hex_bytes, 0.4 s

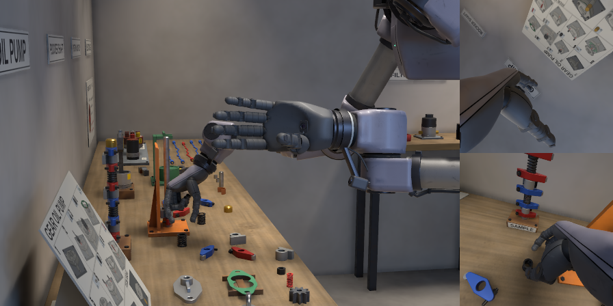R -122 433 1629, 4 94 -35, -99 8 8, 23, tips 15 20 124, 23 72 126, 5 44 74, -11 40 66, -27 37 59. L 29 131 939, -65 -12 -75, 76 -6 -65, 96, tips 15 12 123, 26 -105 124, 5 -106 125, -16 -106 122, -40 -102 103. Base. Camera 504, 0 16 99, 100 0 0

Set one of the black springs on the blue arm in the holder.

83380D8467D17F676EBF9800800800800800800800800800800800800800800800800800800800800800000800800800800800800800800800800800800800800800800800800
